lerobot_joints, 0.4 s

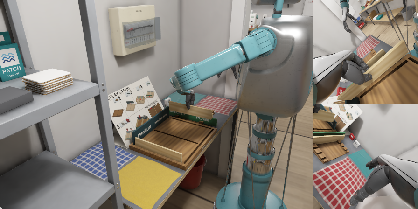R joints -10 55 -7 138 34 -70 30, 342 -276 213, 0 0 -100, 97 24 0, 96, tips 15 -12 123, 21 106 124, 4 106 125. L joints 63 51 -91 100 99 -40 -52, 389 149 145, 1 -5 -100, -7 100 -5, 4, tips 15 -36 124, 21 -55 125, 4 -56 126. Torso joints 444. Base. Camera -235 1237 742, 57 -71 -42, -79 -61 -4
{"right_j1.pos": -9.9, "right_j2.pos": 55.0, "right_j3.pos": -7.0, "right_j4.pos": 138.5, "right_j5.pos": 34.0, "right_j6.pos": -69.7, "right_j7.pos": 29.6, "right_grip.pos": 100, "right_thumb_x.pos": 15.0, "right_thumb_y.pos": -12.0, "right_thumb_z.pos": 123.1, "right_index_x.pos": 21.2, "right_index_y.pos": 105.6, "right_index_z.pos": 124.3, "right_middle_x.pos": 4.0, "right_middle_y.pos": 106.3, "right_middle_z.pos": 125.3, "left_j1.pos": 63.1, "left_j2.pos": 50.8, "left_j3.pos": -90.9, "left_j4.pos": 100.0, "left_j5.pos": 99.0, "left_j6.pos": -39.8, "left_j7.pos": -52.1, "left_grip.pos": 4, "left_thumb_x.pos": 15.2, "left_thumb_y.pos": -36.4, "left_thumb_z.pos": 124.2, "left_index_x.pos": 21.2, "left_index_y.pos": -55.4, "left_index_z.pos": 125.1, "left_middle_x.pos": 3.7, "left_middle_y.pos": -55.8, "left_middle_z.pos": 125.5, "t1.pos": 443.6, "forward.pos": 0.0, "left.pos": 0.0, "turn_left.pos": 0.0}

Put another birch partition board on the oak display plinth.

{"right_j1.pos": -9.9, "right_j2.pos": 55.0, "right_j3.pos": -7.1, "right_j4.pos": 138.5, "right_j5.pos": 34.0, "right_j6.pos": -69.8, "right_j7.pos": 29.6, "right_grip.pos": 100, "right_thumb_x.pos": 15.0, "right_thumb_y.pos": -12.0, "right_thumb_z.pos": 123.1, "right_index_x.pos": 21.2, "right_index_y.pos": 105.6, "right_index_z.pos": 124.3, "right_middle_x.pos": 4.0, "right_middle_y.pos": 106.3, "right_middle_z.pos": 125.3, "left_j1.pos": 59.1, "left_j2.pos": 60.3, "left_j3.pos": -86.4, "left_j4.pos": 97.4, "left_j5.pos": 109.6, "left_j6.pos": -44.5, "left_j7.pos": -68.9, "left_grip.pos": 0, "left_thumb_x.pos": 16.2, "left_thumb_y.pos": -48.7, "left_thumb_z.pos": 120.5, "left_index_x.pos": 20.6, "left_index_y.pos": -47.6, "left_index_z.pos": 122.1, "left_middle_x.pos": 4.1, "left_middle_y.pos": -51.0, "left_middle_z.pos": 123.5, "t1.pos": 443.5, "forward.pos": 0.0, "left.pos": 0.2, "turn_left.pos": 0.0}
